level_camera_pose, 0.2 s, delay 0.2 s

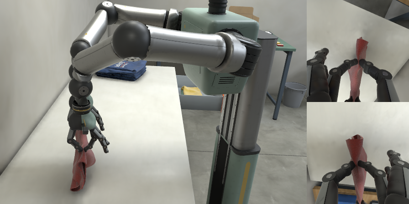R -258 628 1124, 1 100 1, 97 -1 23, 3, tips 0 -14 143, 23 78 145, 0 6 146, -23 77 145. L -220 624 960, 0 100 -1, -97 -1 -24, 0, tips 0 12 143, 23 -78 145, 0 -6 145, -23 -87 142. Base. Camera 1625, 2 41 91, 100 -5 0
R436657531501600501597499523003t500500500i500500500m500500500r500500500 L445656490500600499403499476000t500500500i500500500m500500500r500500500 B500500500

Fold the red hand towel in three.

R436657531499600505598500522000t500524488m500463473r500501500 L445656490501599490403499476000t500477487m500534476r500498499
